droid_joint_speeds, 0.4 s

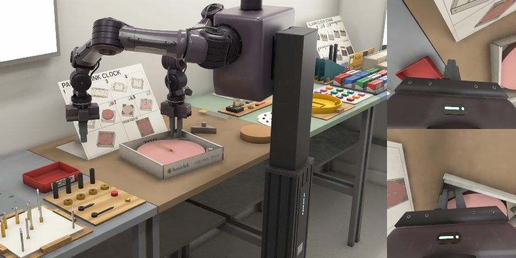R joints 92 21 -118 108 -63 -6 81, 384 -62 48, 0 0 -100, -100 -7 0, 17. L joints 102 41 -125 83 -64 12 -90, 543 283 102, 0 0 -100, -68 -74 0, 0. Torso joints 822. Base. Camera -741 1688 802, 48 -81 -33, -86 -52 1

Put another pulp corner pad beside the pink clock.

[-0.02, -0.01, -0.01, -0.03, 0.01, 0.00, -0.01, 0.71, 0.00, 0.00, 0.00, 0.00, 0.00, 0.00, 0.00, 1.00, 0.000, 0.000, 0.000, 0.000]
